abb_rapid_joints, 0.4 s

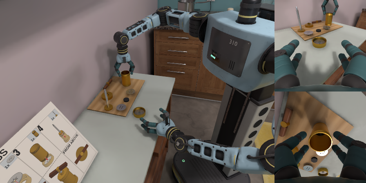R joints 85 86 -98 99 88 -78 -159, 412 -468 100, -1 0 -100, -99 14 1, 59, tips 19 -38 131, 19 37 131, -19 37 131, -19 -38 131. L joints 52 40 -98 96 17 20 123, 411 -61 64, 18 -97 -17, -98 -18 0, 95, tips 19 55 131, 19 -56 131, -19 -56 131, -19 55 131. Torso joints 708. Base. Camera 672 512 694, -26 -76 -60, -93 36 -6
T_ROB_R: MoveAbsJ [85.2,86.3,-98.0,99.3,87.5,-77.6,-158.8], vmax, fine, tool0;
T_ROB_R: g_MoveTo 58.7;
T_ROB_R: Set_thumb [19.0,-37.9,130.6];
T_ROB_R: Set_index [18.6,37.0,130.9];
T_ROB_R: Set_middle [-18.6,37.4,130.7];
T_ROB_R: Set_ring [-18.6,-37.6,130.8];
T_ROB_L: MoveAbsJ [52.0,39.7,-98.2,96.3,17.3,20.1,123.0], vmax, fine, tool0;
T_ROB_L: g_MoveTo 94.8;
T_ROB_L: Set_thumb [18.6,55.4,131.0];
T_ROB_L: Set_index [18.6,-55.5,131.3];
T_ROB_L: Set_middle [-18.6,-55.5,131.3];
T_ROB_L: Set_ring [-18.6,55.5,131.3];
Set_torso [708.4];
Set_base [0.0,0.0,0.0];

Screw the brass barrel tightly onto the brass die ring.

T_ROB_R: MoveAbsJ [83.8,85.7,-98.7,98.6,87.1,-75.3,-158.8], vmax, fine, tool0;
T_ROB_R: g_MoveTo 58.8;
T_ROB_R: Set_thumb [19.0,-38.1,130.6];
T_ROB_R: Set_index [18.6,37.4,130.9];
T_ROB_R: Set_middle [-18.6,37.7,130.7];
T_ROB_R: Set_ring [-18.6,-37.9,130.8];
T_ROB_L: g_MoveTo 95.4;
T_ROB_L: Set_thumb [18.6,55.9,131.2];
T_ROB_L: Set_index [18.6,-55.7,130.9];
T_ROB_L: Set_middle [-18.6,-55.7,130.9];
T_ROB_L: Set_ring [-18.6,55.7,130.9];
